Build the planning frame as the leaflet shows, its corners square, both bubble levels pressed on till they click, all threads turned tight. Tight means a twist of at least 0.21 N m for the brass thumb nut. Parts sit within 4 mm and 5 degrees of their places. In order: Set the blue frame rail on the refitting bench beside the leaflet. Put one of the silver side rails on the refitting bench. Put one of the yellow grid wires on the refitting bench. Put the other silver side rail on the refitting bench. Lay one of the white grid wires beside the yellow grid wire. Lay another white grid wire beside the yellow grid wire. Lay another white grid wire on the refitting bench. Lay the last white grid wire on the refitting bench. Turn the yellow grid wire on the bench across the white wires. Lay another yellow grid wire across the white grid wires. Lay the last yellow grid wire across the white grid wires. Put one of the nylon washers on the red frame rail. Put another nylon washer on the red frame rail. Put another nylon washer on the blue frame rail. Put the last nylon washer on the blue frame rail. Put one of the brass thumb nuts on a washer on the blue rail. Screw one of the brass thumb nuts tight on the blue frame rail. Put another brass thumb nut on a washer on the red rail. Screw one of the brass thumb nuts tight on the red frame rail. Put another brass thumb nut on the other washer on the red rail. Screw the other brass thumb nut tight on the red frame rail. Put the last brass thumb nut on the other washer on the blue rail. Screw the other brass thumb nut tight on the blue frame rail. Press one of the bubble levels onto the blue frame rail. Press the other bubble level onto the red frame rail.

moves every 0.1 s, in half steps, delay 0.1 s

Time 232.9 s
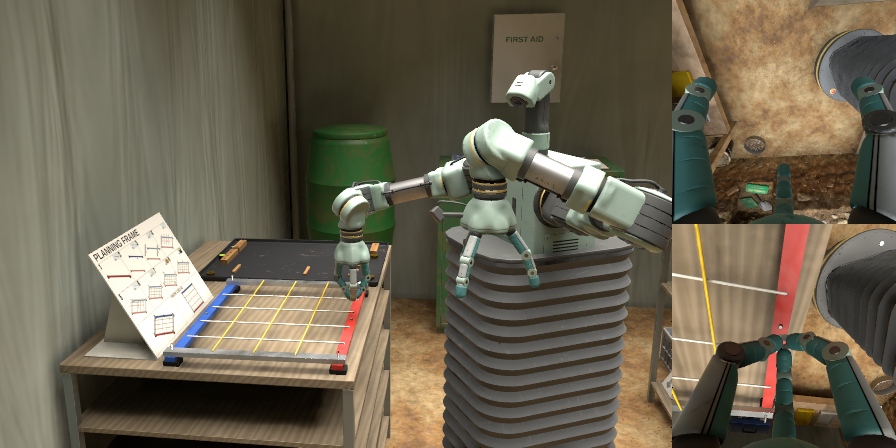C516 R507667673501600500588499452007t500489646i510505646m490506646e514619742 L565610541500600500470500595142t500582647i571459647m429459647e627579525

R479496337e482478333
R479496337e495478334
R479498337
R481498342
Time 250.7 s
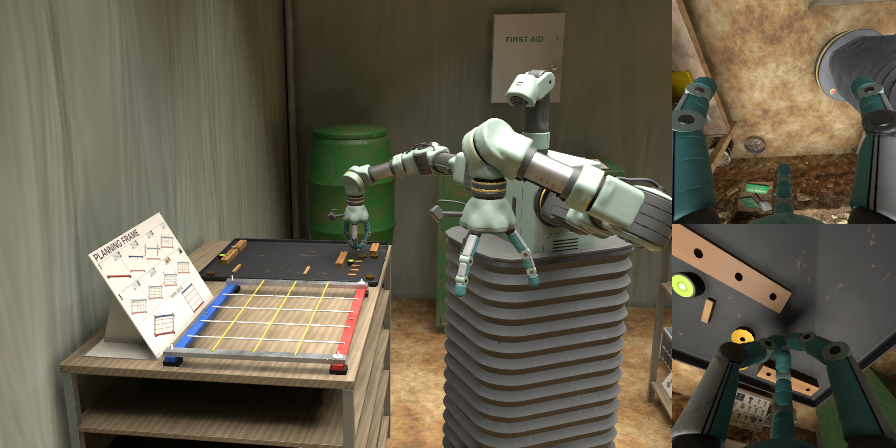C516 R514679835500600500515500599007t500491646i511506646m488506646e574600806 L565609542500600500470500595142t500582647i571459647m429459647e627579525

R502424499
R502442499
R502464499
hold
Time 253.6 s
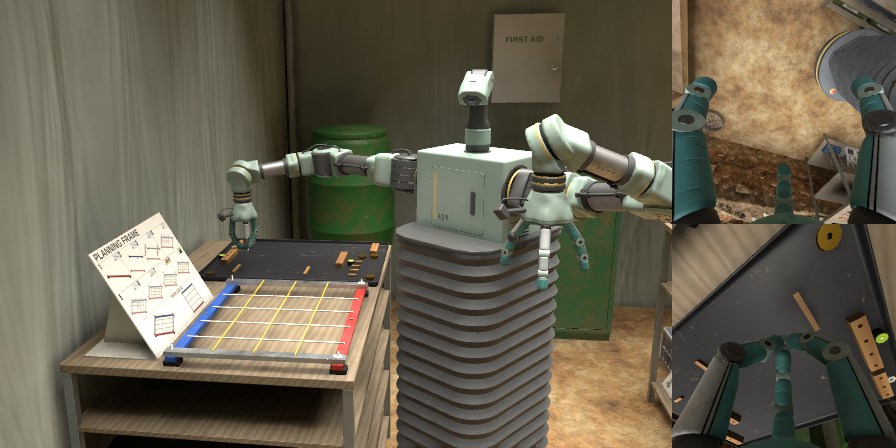C516 R421667795500600500471500596007t500491646i511506646m488506646e491598797 L594609552500600500432500573142t500582647i571459647m429459647e657579564

hold
hold
hold
R499498477
R497496453
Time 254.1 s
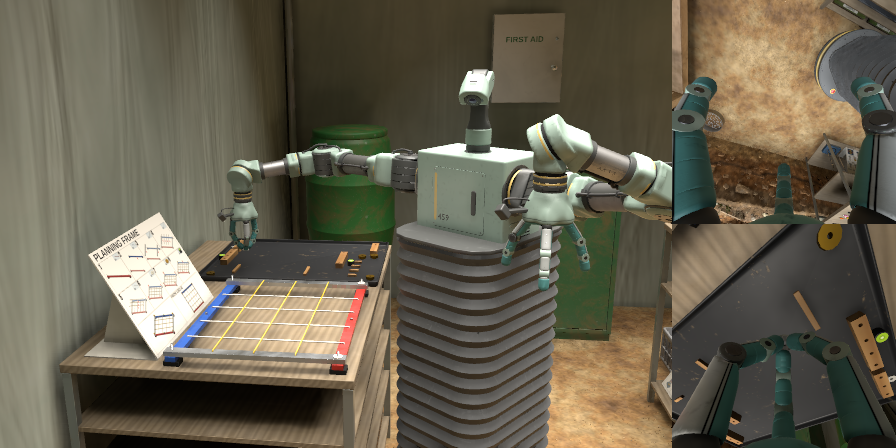C516 R421667795500600500471500596007t500491646i511506646m488506646e491598797 L594609552500600500432500573142t500582647i571459647m429459647e657579564

R494496418
R491496396
R489496375
R487496363
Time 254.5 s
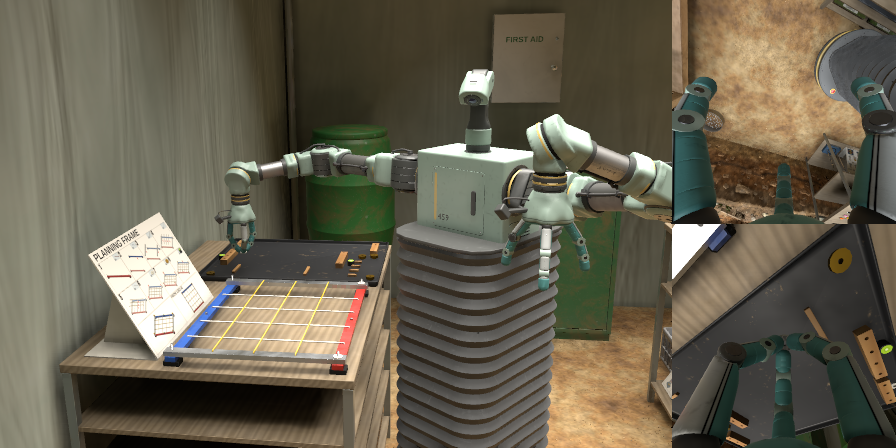C516 R420667785500600500471500596007t500491646i511506646m488506646e489598795 L594609552500600500432500573142t500582647i571459647m429459647e657579564

R487498363
R488498371
R492498391
R494496411
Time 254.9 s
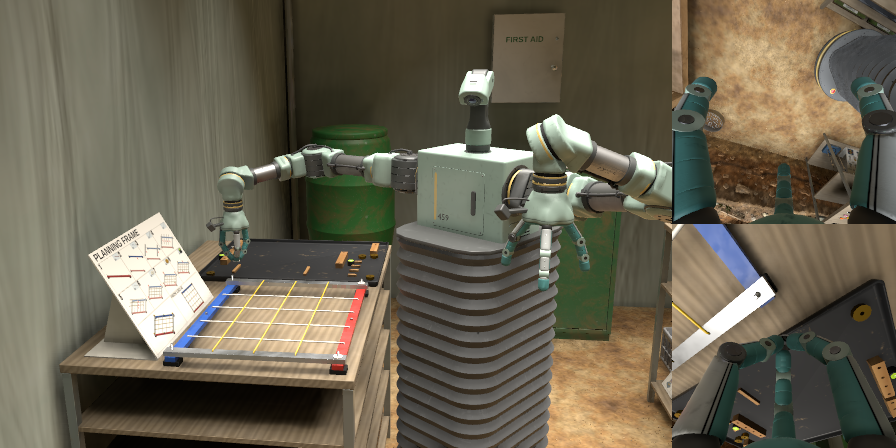C516 R418667763500600501471499596007t500491646i511506646m488506646e482597789 L594609552500600500432500573142t500582647i571459647m429459647e657579564

R497496444
R499496471498500501500
hold
hold
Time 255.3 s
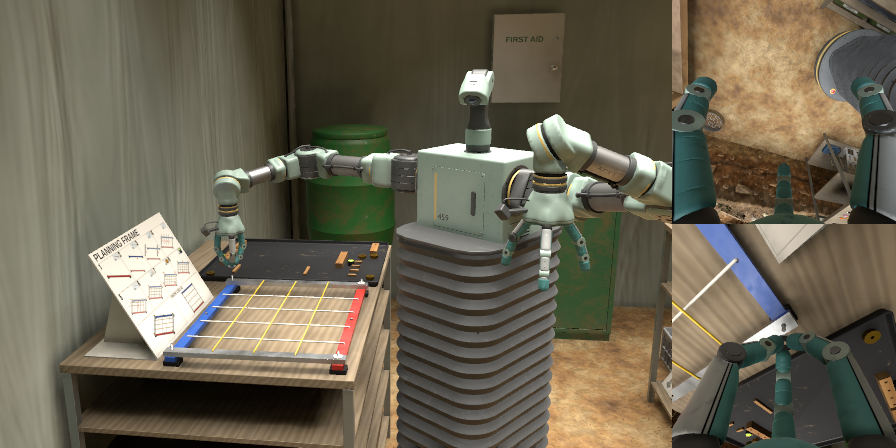C516 R416667751500600500471500596007t500491646i511506646m488506646e478597784 L594609552500600500432500573142t500582647i571459647m429459647e658579564

R503498501
hold
R503502501
R503510501
R503518501
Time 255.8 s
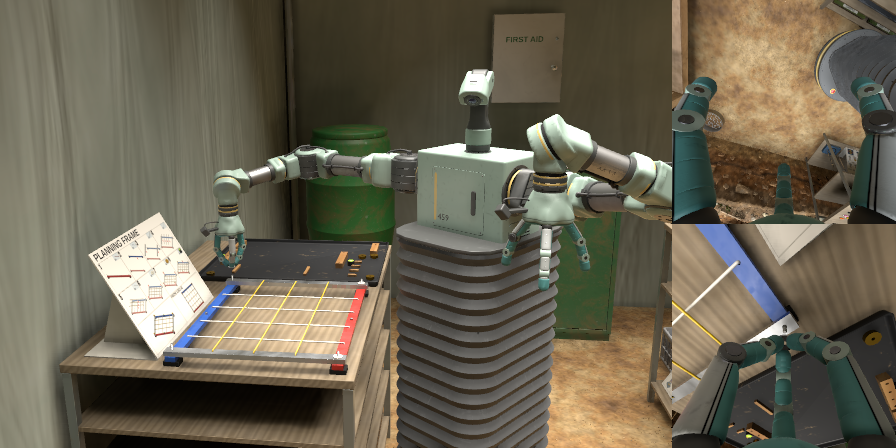C516 R416667751500600500471500596007t500491646i511506646m488506646e478597784 L594609552500600500432500573142t500582647i571459647m429459647e658579564

R503526501
R503528501
R503530501
R503528501
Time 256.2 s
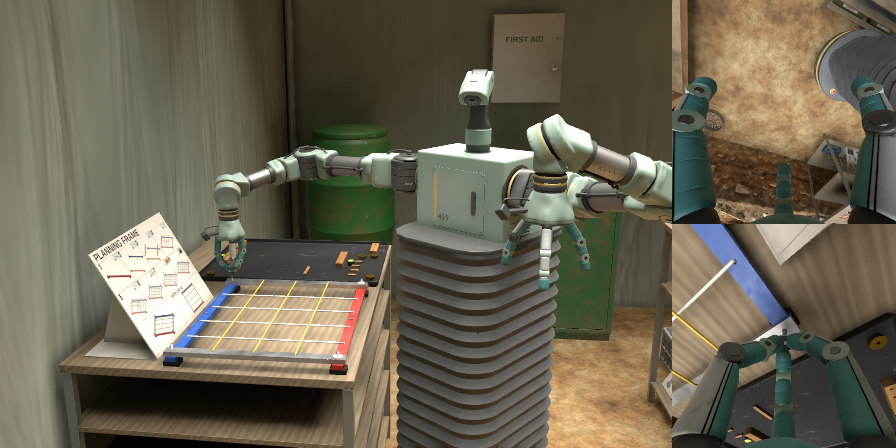C516 R416671751500600500471500596007t500491646i511506646m488506646e478598783 L594609552500600500432500573142t500582647i571459647m429459647e658579564

R503524501
R503522501
R503516501
R503512501t500506497i490495495m509495495
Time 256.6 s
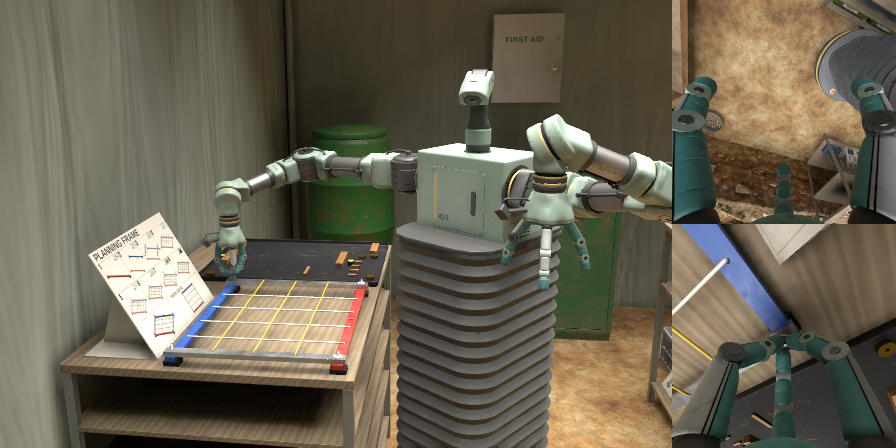C516 R416676751500600500471500596007t500491646i511506646m488506646e477598783 L594609552500600500432500573142t500582647i571459647m429459647e658579564

Rt500500498i496498497m504498497
Rt500494500i503502499m498502499
Rt500492501i505503500m496503500
Rt500492501i506504501m495504501
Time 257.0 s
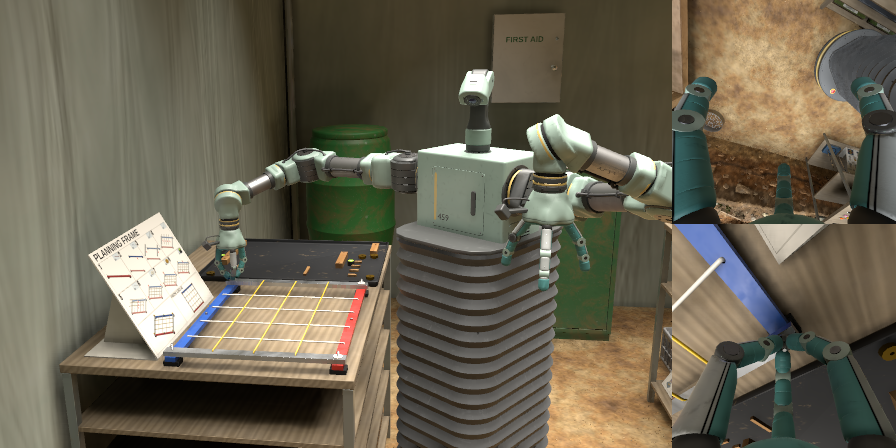C516 R416678751500600500471500596008t500489645i511506645m488506645e477599782 L594609552500600500432500573142t500582647i571459647m429459647e658579564

Rt500496501i503502501m497502501
R502490499
R503478501
R501468502
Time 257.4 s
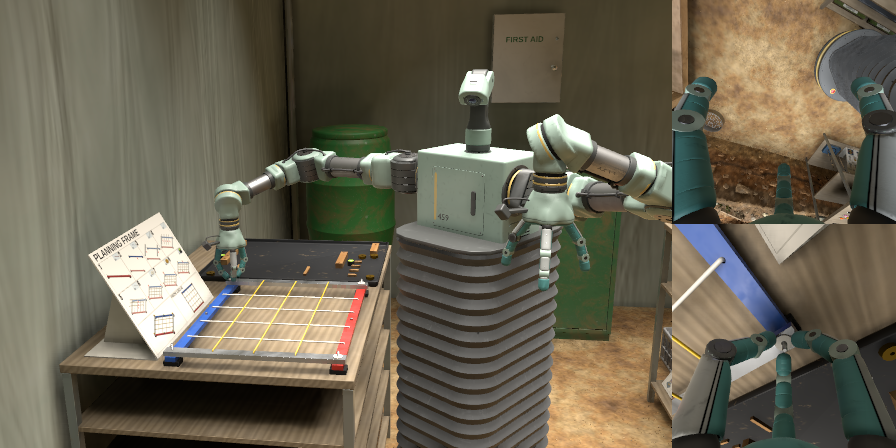C516 R416678751500600500471500596020t500482647i516509646m484509646e477599782 L594609552500600500432500573142t500582647i571459647m429459647e658579564

R503462501
R503466501
hold
hold
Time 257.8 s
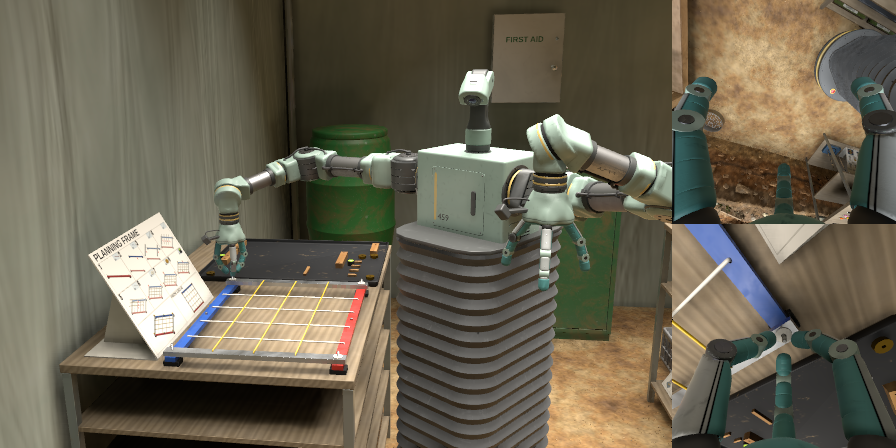C516 R416673752500600500471500596020t500482647i516509646m484509646e478598783 L594609552500600500432500573142t500582647i571459647m429459647e658579564

hold
hold
R502490499
R502484499
R502478499
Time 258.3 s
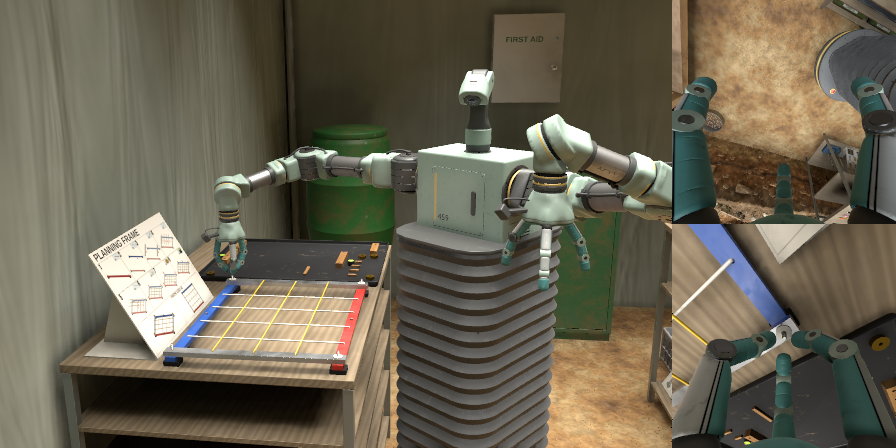C516 R416672752500600500471500596020t500482647i516509646m484509646e478598784 L594609552500600500432500573142t500582647i571459647m429459647e658579564

R503478501
R503482501
hold
hold
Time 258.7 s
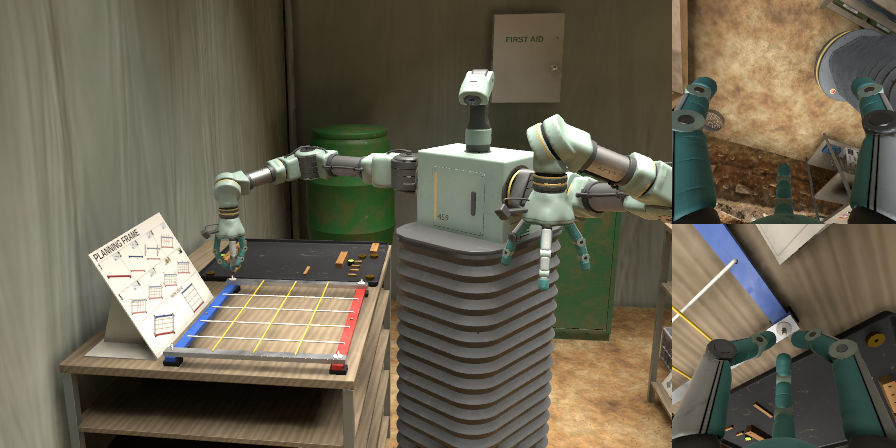C516 R416669752500600500471500596020t500482647i516509646m484509646e478597784 L594609552500600500432500573142t500582647i571459647m429459647e658579564

R502496499
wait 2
Rt500503500i500500501m500500501
Rt500514500i499501504m501500504
Rt500534494i502505508m497502508
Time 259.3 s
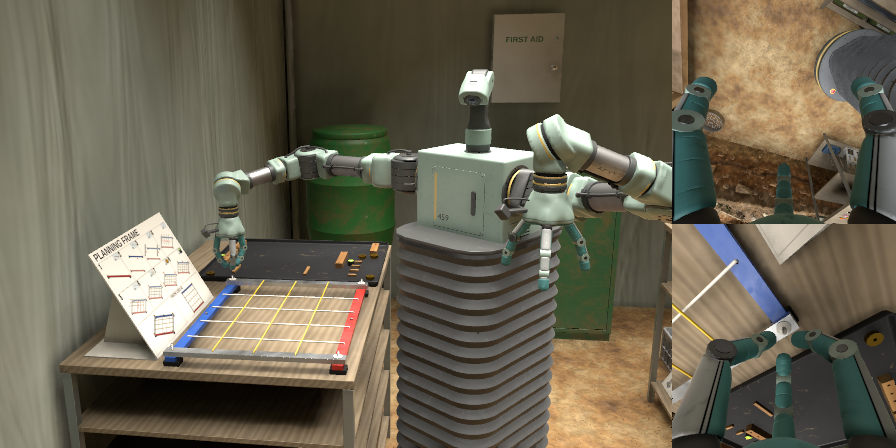C516 R416668751500600500471500596020t500482647i516509647m484509647e478597784 L594609552500600500432500573142t500582647i571459647m429459647e658579564

Rt500542487i501505508m497501508
Rt500534485i496501503m503498504
Rm504497500
Ri495498500m504497500
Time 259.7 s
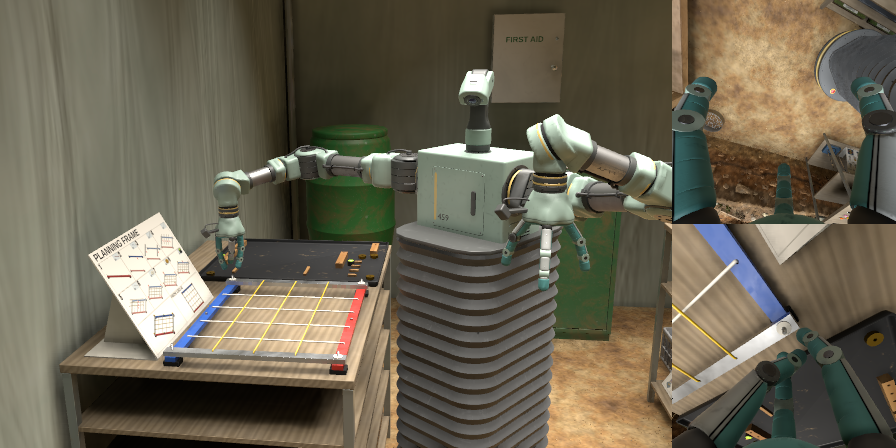C516 R416668751500600500471500596030t500524637i517514656m481511656e478597784 L594609552500600500432500573142t500582647i571459647m429459647e658579564

Rt500501500i497499500m502498499
Rt500493505i496496493m510495491
Rt500481511i497495476m505498476
Rt500473513i503498460m497503461
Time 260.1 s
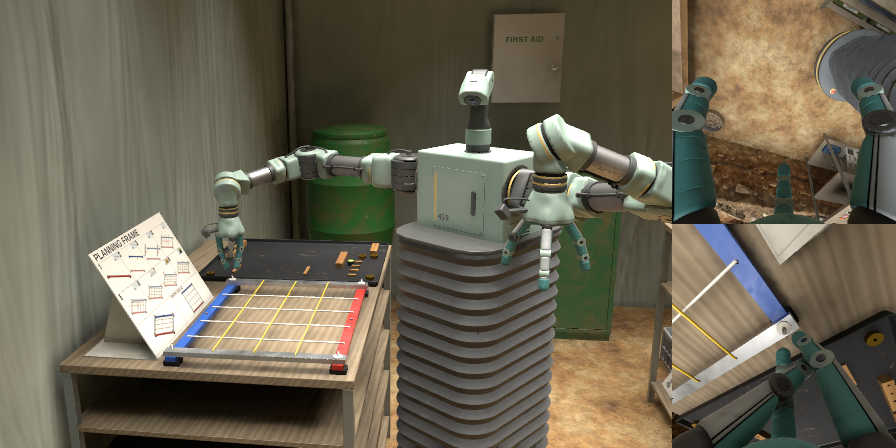C516 R416668751500600500471500596022t500529634i510511654m488506653e478597784 L594609552500600500432500573142t500582647i571459647m429459647e658579564

Rt500478508i509502462m491506466
Rt500482508i505504478m494506479
Rt500489505i501503488m499503488
Rt500494502i502502497m498502495
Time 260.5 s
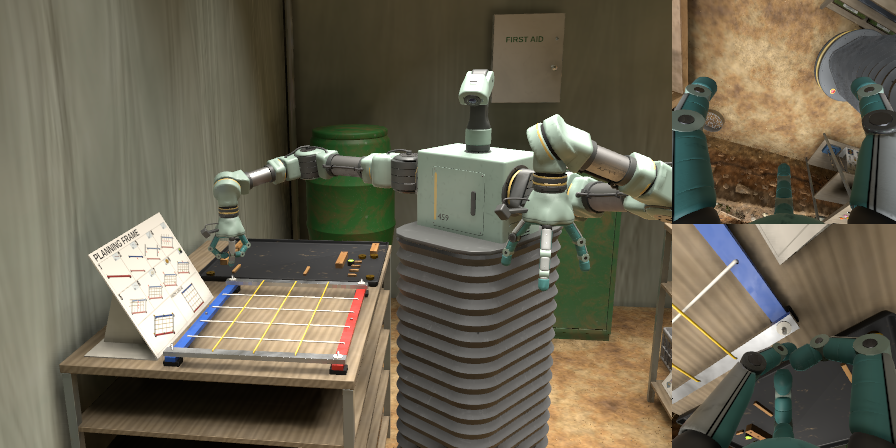C516 R416668751500600500471500596009t500505645i514508612m486508613e478597784 L594609552500600500432500573142t500582647i571459647m429459647e658579564

Rt500497501i502501498
B498498500
B491493500
B482486500
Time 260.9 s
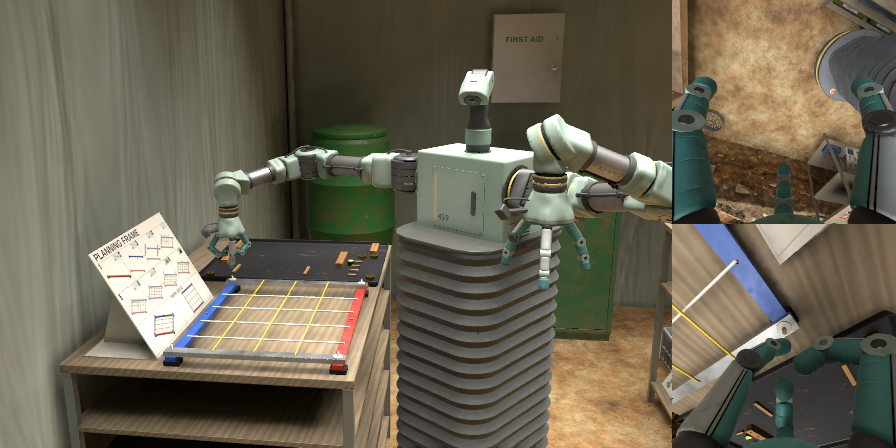C516 R416668751500600500471500596009t500500647i516509609m484510609e478597784 L594610552500600500432500573142t500582647i571459647m429459647e658579564

B472478500
B463471500
B455465500
B450461500
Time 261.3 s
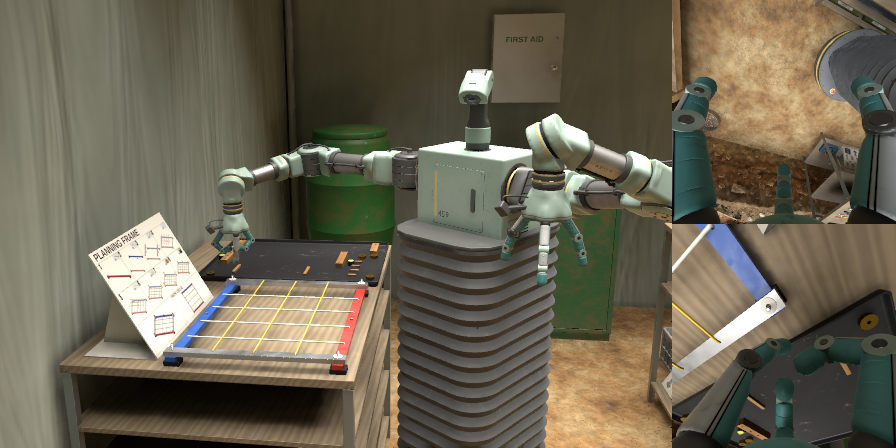C516 R419668764500600500471500596010t500500647i517510609m484510609e481597797 L597610564500600501432500573142t500582647i571459647m429459647e660579577

B447459500
B445458500
B445458500
B447459500
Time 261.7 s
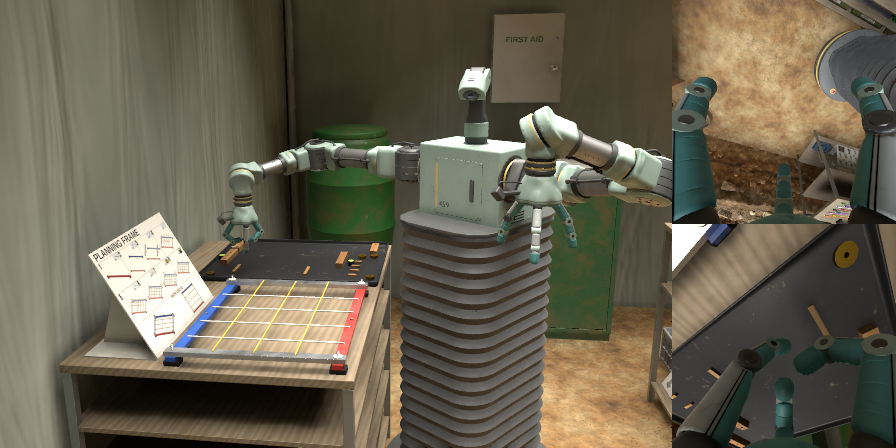C516 R423668791500600500471500596010t500500647i517510609m484510609e485597823 L601609592500600500432500573142t500582647i571459647m429459647e664579603

B452462500
B458467499
B465473499
B474480500
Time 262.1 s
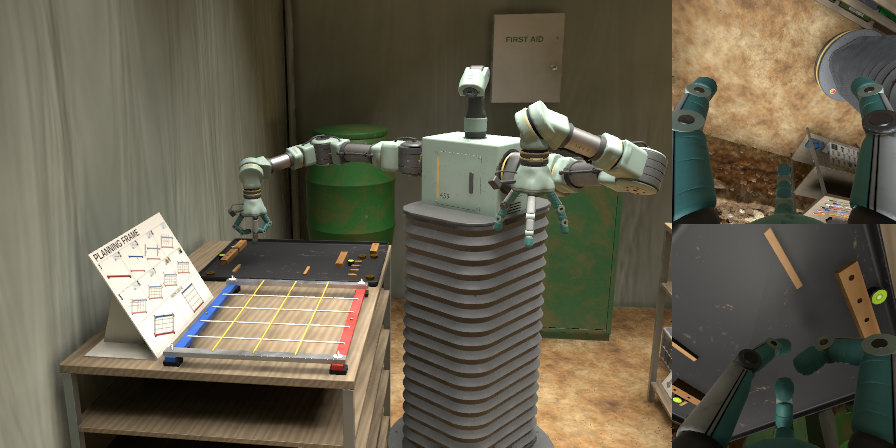C516 R427669817500600499471501596010t500500647i517510609m484510609e488597848 L605609617500600500432500573142t500582647i571459647m429459647e668579628

B484487501
hold
hold
hold
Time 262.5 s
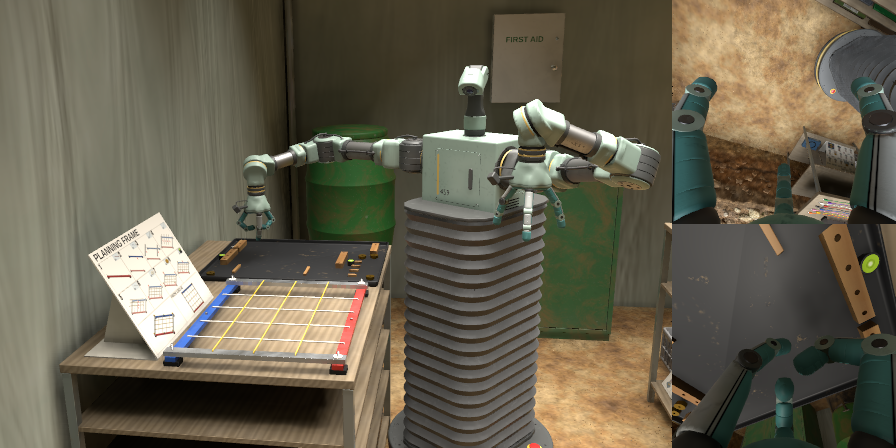C516 R429668826500600499471500596010t500500647i517510609m484510609e490597858 L606609627500600500432500573142t500582647i571459647m429459647e669579638

hold
hold
hold
hold
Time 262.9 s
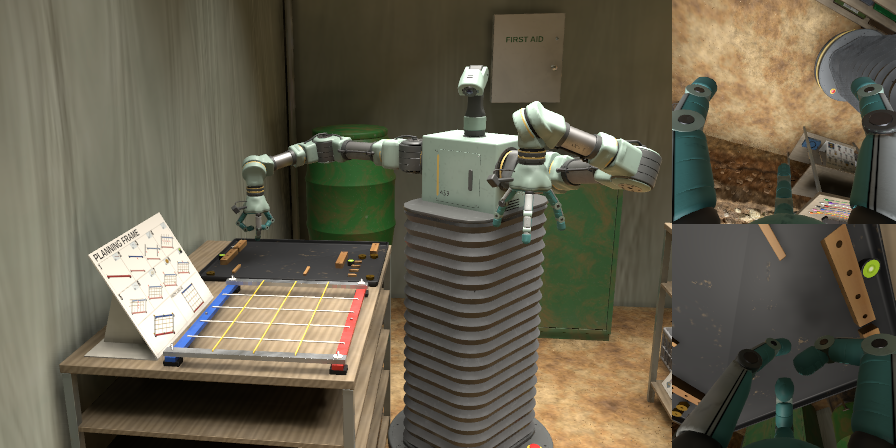C516 R428668825500600500471500596010t500500647i517510609m484510609e490597858 L606610625500600500432500573142t500582647i571459647m429459647e669579637

hold
hold
R494498513501522504500
R484498528502548506500
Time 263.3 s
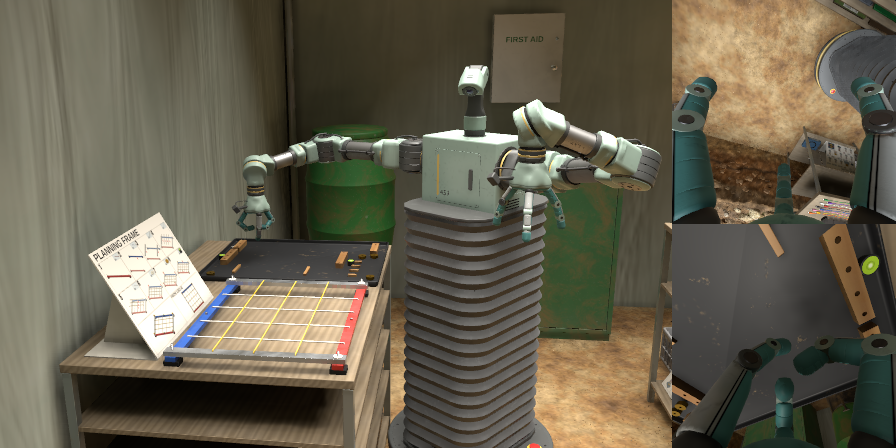C516 R428668825500600500471500596010t500500647i517510609m484510609e490597858 L606609626500600500432500573142t500582647i571459647m429459647e669579638

R472500549503582510500
R463500560502606514500
R456502571502624518500
R451502577500634521500 L503498501
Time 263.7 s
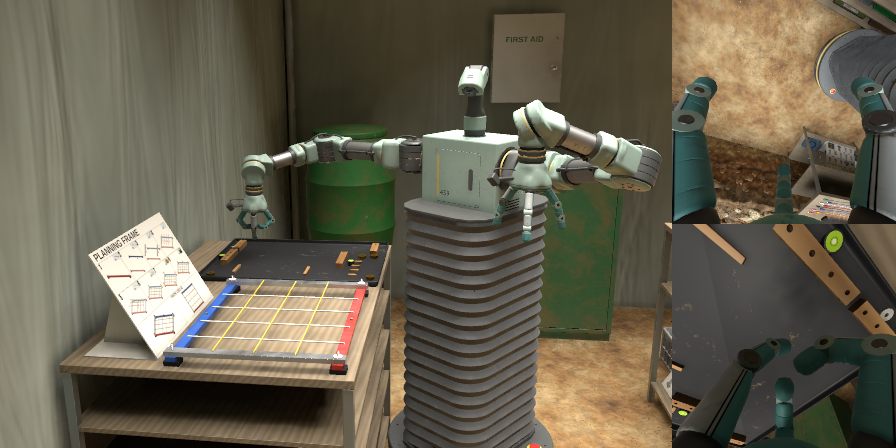C516 R424669831496600502506498600010t500500647i517510609m484510609e490597858 L606609626500600500432500573142t500582647i571459647m429459647e670579638

R448502580497638524500
R448502580493640525500
R448502580490640528500
R450502579486640530500
